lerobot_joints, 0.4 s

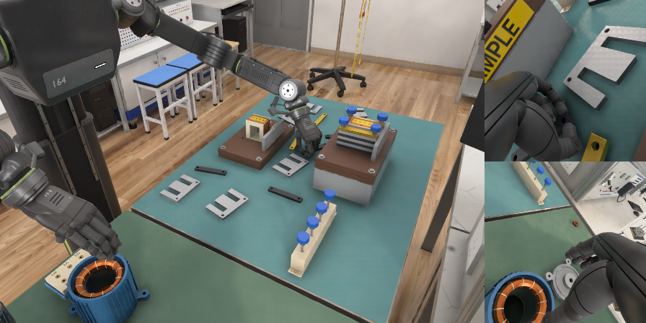R joints 110 82 -124 125 65 -44 31, 452 -289 183, 0 0 -100, 93 37 0, 81, tips 13 -10 103, 18 89 104, 3 90 105, -11 90 102, -24 88 86. L joints 31 48 -38 67 77 -46 -34, 566 370 -3, 0 0 -100, -87 49 0, 5, tips 15 -27 90, 16 -51 91, 5 -37 59, -8 -34 53, -17 -33 48. Torso joints 741. Base. Camera 886 -479 617, -44 68 -58, 85 52 -3
{"right_j1.pos": 110.0, "right_j2.pos": 81.8, "right_j3.pos": -123.7, "right_j4.pos": 125.4, "right_j5.pos": 65.4, "right_j6.pos": -43.5, "right_j7.pos": 31.3, "right_grip.pos": 100, "right_thumb_x.pos": 12.5, "right_thumb_y.pos": -10.4, "right_thumb_z.pos": 103.3, "right_index_x.pos": 17.7, "right_index_y.pos": 89.0, "right_index_z.pos": 104.3, "right_middle_x.pos": 3.3, "right_middle_y.pos": 89.6, "right_middle_z.pos": 105.3, "right_ring_x.pos": -10.5, "right_ring_y.pos": 89.9, "right_ring_z.pos": 102.2, "right_little_x.pos": -23.7, "right_little_y.pos": 87.9, "right_little_z.pos": 85.8, "left_j1.pos": 31.3, "left_j2.pos": 48.4, "left_j3.pos": -37.6, "left_j4.pos": 67.2, "left_j5.pos": 77.5, "left_j6.pos": -45.7, "left_j7.pos": -34.2, "left_grip.pos": 6, "left_thumb_x.pos": 15.2, "left_thumb_y.pos": -26.7, "left_thumb_z.pos": 89.8, "left_index_x.pos": 16.2, "left_index_y.pos": -51.1, "left_index_z.pos": 90.7, "left_middle_x.pos": 5.1, "left_middle_y.pos": -36.6, "left_middle_z.pos": 59.2, "left_ring_x.pos": -8.4, "left_ring_y.pos": -33.8, "left_ring_z.pos": 53.1, "left_little_x.pos": -17.5, "left_little_y.pos": -32.9, "left_little_z.pos": 48.2, "t1.pos": 741.0, "forward.pos": 0.0, "left.pos": 0.0, "turn_left.pos": 0.0}

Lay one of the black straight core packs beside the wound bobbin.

{"right_j1.pos": 110.0, "right_j2.pos": 81.9, "right_j3.pos": -123.7, "right_j4.pos": 125.4, "right_j5.pos": 65.4, "right_j6.pos": -43.5, "right_j7.pos": 31.3, "right_grip.pos": 100, "right_thumb_x.pos": 12.5, "right_thumb_y.pos": -10.3, "right_thumb_z.pos": 103.3, "right_index_x.pos": 17.8, "right_index_y.pos": 89.0, "right_index_z.pos": 104.3, "right_middle_x.pos": 3.3, "right_middle_y.pos": 89.6, "right_middle_z.pos": 105.3, "right_ring_x.pos": -10.6, "right_ring_y.pos": 89.9, "right_ring_z.pos": 102.2, "right_little_x.pos": -23.7, "right_little_y.pos": 87.8, "right_little_z.pos": 85.8, "left_j1.pos": 31.5, "left_j2.pos": 49.0, "left_j3.pos": -37.6, "left_j4.pos": 68.2, "left_j5.pos": 77.3, "left_j6.pos": -46.3, "left_j7.pos": -33.3, "left_grip.pos": 0, "left_thumb_x.pos": 16.9, "left_thumb_y.pos": -45.5, "left_thumb_z.pos": 78.9, "left_index_x.pos": 18.4, "left_index_y.pos": -33.1, "left_index_z.pos": 79.7, "left_middle_x.pos": 5.1, "left_middle_y.pos": -36.6, "left_middle_z.pos": 55.1, "left_ring_x.pos": -8.3, "left_ring_y.pos": -33.8, "left_ring_z.pos": 49.9, "left_little_x.pos": -17.2, "left_little_y.pos": -32.9, "left_little_z.pos": 45.6, "t1.pos": 740.9, "forward.pos": -0.1, "left.pos": 0.0, "turn_left.pos": 0.0}
